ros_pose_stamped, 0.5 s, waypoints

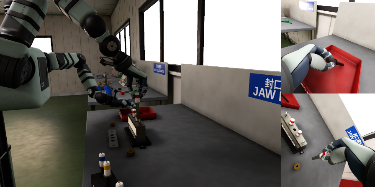R 469 -167 1087, 1 0 -100, 96 26 1, 9, tips 13 28 104, 20 47 106, 5 51 105, -8 37 47. L 546 315 914, 74 -45 -51, -52 -85 0, 9, tips 12 -27 104, 20 -48 105, 5 -49 105, -8 -36 47. Base. Camera 320 -897 1231, 21 96 -18, 97 -22 -3
right_pose: {position: {x: 0.4694, y: -0.1666, z: 1.0871}, orientation: {x: 0.607, y: 0.794, z: 0.003, w: 0.003}}
right_gripper: {position: 0.0089}
right_thumb: {thumb_x: 0.0133, thumb_y: 0.0276, thumb_z: 0.1044}
right_index: {index_x: 0.0204, index_y: 0.0474, index_z: 0.1057}
right_middle: {middle_x: 0.0054, middle_y: 0.0507, middle_z: 0.1047}
right_ring: {ring_x: -0.0083, ring_y: 0.0365, ring_z: 0.0469}
left_pose: {position: {x: 0.5459, y: 0.3146, z: 0.9142}, orientation: {x: 0.836, y: -0.234, z: 0.478, w: 0.135}}
left_gripper: {position: 0.0092}
left_thumb: {thumb_x: 0.0121, thumb_y: -0.0267, thumb_z: 0.1045}
left_index: {index_x: 0.0204, index_y: -0.0479, index_z: 0.1054}
left_middle: {middle_x: 0.0047, middle_y: -0.0491, middle_z: 0.1049}
left_ring: {ring_x: -0.0082, ring_y: -0.0358, ring_z: 0.0474}
base: {forward: 0.0000, left: 0.0000, turn_left: 0.000}

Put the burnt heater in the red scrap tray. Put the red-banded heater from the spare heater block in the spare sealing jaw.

right_pose: {position: {x: 0.4693, y: -0.1666, z: 1.0874}, orientation: {x: 0.607, y: 0.794, z: 0.003, w: 0.003}}
right_gripper: {position: 0.0000}
right_thumb: {thumb_x: 0.0147, thumb_y: 0.0355, thumb_z: 0.1023}
right_index: {index_x: 0.0193, index_y: 0.0430, index_z: 0.1042}
right_middle: {middle_x: 0.0053, middle_y: 0.0472, middle_z: 0.1031}
right_ring: {ring_x: -0.0083, ring_y: 0.0366, ring_z: 0.0468}
left_pose: {position: {x: 0.5459, y: 0.3148, z: 0.9163}, orientation: {x: 0.836, y: -0.234, z: 0.478, w: 0.135}}
left_gripper: {position: 0.0139}
left_thumb: {thumb_x: 0.0120, thumb_y: -0.0247, thumb_z: 0.1048}
left_index: {index_x: 0.0205, index_y: -0.0511, index_z: 0.1056}
left_middle: {middle_x: 0.0047, middle_y: -0.0515, middle_z: 0.1053}
left_ring: {ring_x: -0.0082, ring_y: -0.0358, ring_z: 0.0473}
base: {forward: 0.0000, left: -0.0001, turn_left: 0.000}
